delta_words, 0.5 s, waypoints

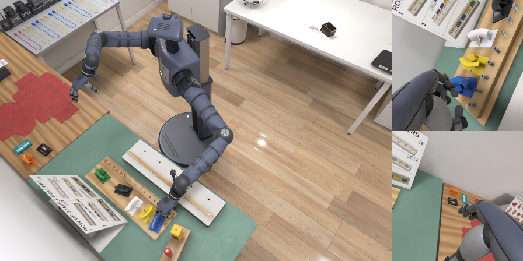R -614 1110 958, 0 100 0, -88 0 -47, 96, tips 15 -12 123, 21 106 124, 4 106 125, -13 107 122, -28 104 102. L -186 1373 421, 9 97 -22, 92 1 39, 8, tips 17 -31 106, 18 -64 108, 6 -43 75, -10 -40 66, -21 -39 60. Base. Camera 1444, -3 84 55, 100 3 0

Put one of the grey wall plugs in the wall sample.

R right 0 L right 1 down 45 near 1 tipaway 0 open 1t501501500i500500499m500499500r500500500l500500500
